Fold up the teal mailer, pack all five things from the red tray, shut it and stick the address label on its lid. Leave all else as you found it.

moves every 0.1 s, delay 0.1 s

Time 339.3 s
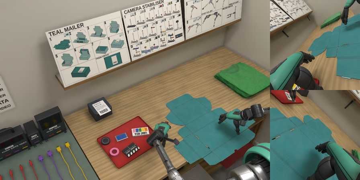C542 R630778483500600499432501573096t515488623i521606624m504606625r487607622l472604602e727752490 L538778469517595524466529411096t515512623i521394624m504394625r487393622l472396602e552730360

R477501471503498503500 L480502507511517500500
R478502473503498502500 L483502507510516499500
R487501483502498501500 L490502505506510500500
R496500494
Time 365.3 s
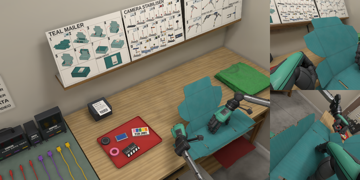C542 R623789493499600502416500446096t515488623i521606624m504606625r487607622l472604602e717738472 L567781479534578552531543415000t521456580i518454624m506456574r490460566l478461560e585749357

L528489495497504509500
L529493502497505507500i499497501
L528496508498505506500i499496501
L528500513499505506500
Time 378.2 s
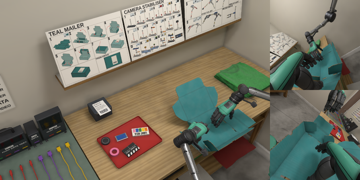C542 R627773494500600499411500454096t515488623i521606624m505604626r487607622l472604602e722735475 L579751446523591534433540437060t515491625i521416626m504417626r488416622l472412609e571728338

R534479514491519505500 Lt500507499
R534480513491519505500
R534480513491519506500
R533481514491518506500e541491492 L502500502499501500500
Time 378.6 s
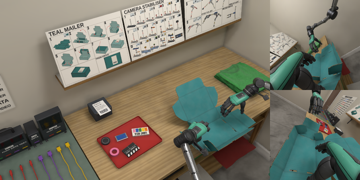C542 R640763499491599488403488480096t515488623i521606624m504606625r487607622l472604602e739734474 L579751446523591534433540437084t515503624i521404626m504404625r488404622l473406607e571728338

R525491516492516506500 L514504516495504504500
R517501518494514507500 L526508530490506508500
R513507520495513507500 L532509538488508510500
R512507520495513507500 L533509539488508511500
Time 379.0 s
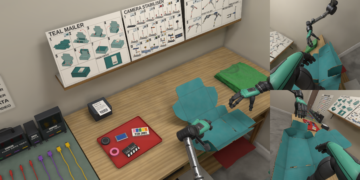C542 R651758505477596482403478506096t515488623i521606624m504606625r487607622l472604602e754732470 L585753452520595526428532438084t515503624i521404626m504404625r488403622l473406607e570730347

R512506519495513508500 L533510537489508511500
R512506518496513508500 L533512535490507510500
R512506517496513507500 L530519531491506509500
R512506517495513507500 L526528526493505508500
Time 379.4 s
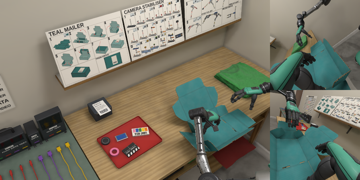C542 R655760514462591481409468526096t515488623i521606624m504606625r487607622l472604602e759734465 L598758468507600507418509444084t515503624i521404626m504403625r488403622l473406607e572731373

R512506518495513508500 L519538518496503505500
R511506518495514508500 L513544511498501503500
R511505517496514507500 L510547507
R511505515496512507500 L509544505500500501500
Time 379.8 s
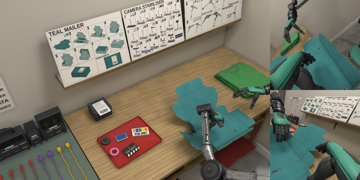C542 R660763522449584483420461546096t515488623i521606624m504606625r487607622l472604602e763736461 L607773476498600498415497448084t515503624i521404626m504403625r488403622l473406607e579733385

R507504510498507505500 L506532503
L502518501
L500511500
R500499499500500499500 L499510499
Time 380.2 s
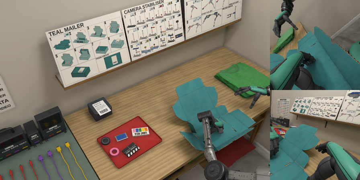C542 R663764527441580487429457556096t515488623i521606624m504606625r487607622l472604602e764738458 L610788477497600497414497448084t515503624i521404626m504403625r488403622l473406607e584737386

L500507499
hold
hold
hold
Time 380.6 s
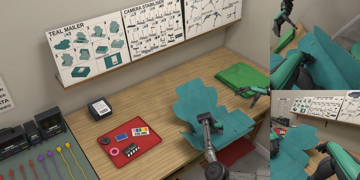C542 R663764526442580487429458556096t515488623i521606624m504606625r487607622l472604602e764738458 L610789478498600499414498448084t515503624i521404626m504404625r488403622l473406607e584738386

Li501499499
Lm499498501
R499500501
hold
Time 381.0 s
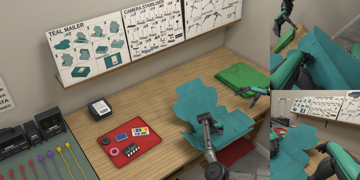C542 R663764526442580487429457556096t515488623i521606624m504606625r487607622l472604602e764738458 L610789478499600499414499448084t515503624i522403625m504404624r488403622l473406607e584738386

R499501501 Lm499498502
hold
Lm499497502
Li499500501
Rt517508502i501507497m500503500r500501500
Rt548538497i502518491m500512497r499508497l499502499
Rt560569480i504531480m500532489r498521491l496506496 L499506499i500501500m500496501
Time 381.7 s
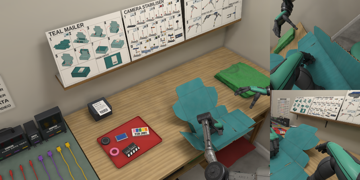C542 R663764526442580487429458556096t518489624i521607624m504607625r487607622l472604602e764738458 L610789478499600500414499448084t515503624i521403625m504405625r488403622l473406607e584738385

Rt539590460i505531477m500534485r496526486l492512490
Rt498584454m501532481r496527481l490514487
Rt479554468i502507492m501516488r497517486l492513487 Lm499496501
Rt484521489i500503496r499506495l496506493
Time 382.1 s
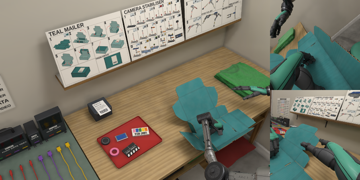C542 R663764526442580487429458556048t578579589i526640602m504644611r484634608l465613596e764738458 L610789478499600500414499448084t515503624i521404626m504404625r488403622l473406607e584738385

Rt494501501i497494506m500495504r500498502l498503496
Rt496486510i491466522m499459519r501475516l499494504 Lm499496501
Rt488473513i491432526m500411505r504426512l504461514 Lm499495501
Rt476461508i495422516m501404469r506405477l513429495
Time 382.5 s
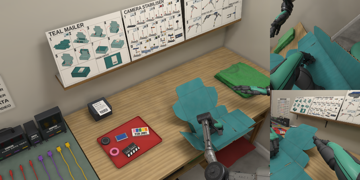C542 R663764526442580487429458556023t560597580i523630610m504640613r483635607l461616593e764738458 L610789477499600500414499448084t515503624i521404626m504404625r488403622l473406607e584738385

Rt467458496i499442501m502436451r506427451l515431468
Rt474469492r503470452l506459455
Rt486483494i500491498l504490471
Rt494494497m500499496r500500493l504499489
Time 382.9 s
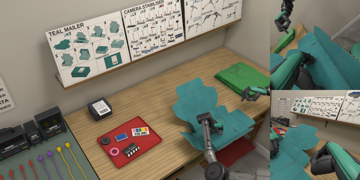C542 R663764526442580487429458556000t529552585i517551626m506544578r490540573l474539572e764738458 L610789477499600500414499448084t515503624i521404626m504404625r488403622l473406607e584738385

R498502502499501501500t498497498l502500496
R490511510498503502500i500498499m500500499
R482520518497505503500 Lm499495501
R478525521496506503500t499500499
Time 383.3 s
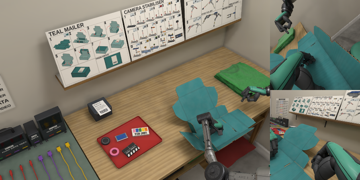C542 R661766528440579487431457558000t523544581i517548625m506544574r490540566l478538560e761739458 L610789477499600500414499448084t515503624i521404626m504404625r488403622l473406607e584738385

R477526522496507503500
R477526521496507504500i500502501
R477526518497506503500
R476528508498505502500 Lm499495501
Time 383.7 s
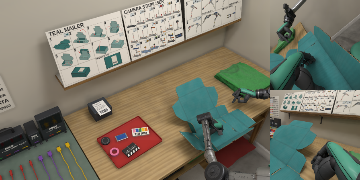C542 R651776537435575487439458567000t522544580i518546624m506544574r490540566l478538560e747746460 L610789477499600500414499448084t515503624i521404626m504404625r488403622l473406607e584738385

R475528498
R475519490
R478506485e497503497 Lm499494501
R491494482501500498500
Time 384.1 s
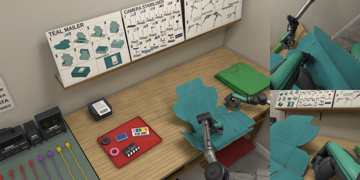C542 R641787537433573489442458570000t522544580i518548625m506544574r490540566l478538560e736750460 L610789477499600500414499448084t515503624i521404626m504404625r488403622l473406607e584738385

R505485481503500497500
R508482478504499495500
R506482477506498494500
R500483476507497493500i499499500
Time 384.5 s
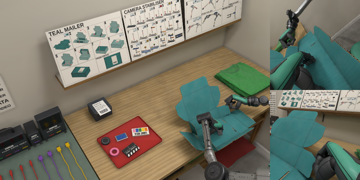C542 R640782528436577492440458568000t521544580i517548625m506544574r490540566l478538560e746747459 L610789477499600500414499448084t515503624i521404626m504404625r488403622l473406607e584738385

R494486474506496493500
R487490476505496494500
R482494478505496495500i500499500
R477499480505495496500
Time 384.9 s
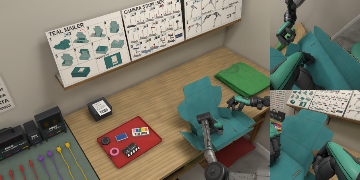C542 R639776518445583497433458561000t521544580i517548624m506544574r490540566l478538560e752745459 L609789477499600500414499448084t515503624i521404626m504403625r488403622l473406607e584738385

R474503484505495496500
R472505491505496496500
R471508497504496497500i499501500
R472512502i499502501
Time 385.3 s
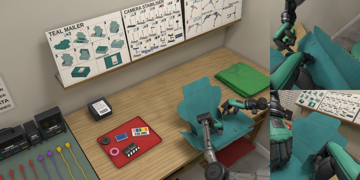C542 R628777511450587500427458553000t521544580i518546624m506544574r490540566l478538560e744748459 L609789477499600500414499448084t515503624i521404626m504403625r488403622l473406607e584738385

R479512504501499500500
R504500502500501500500
R530488500498502501500i499503501
R544486508496502503500i499501500 Lm499495501
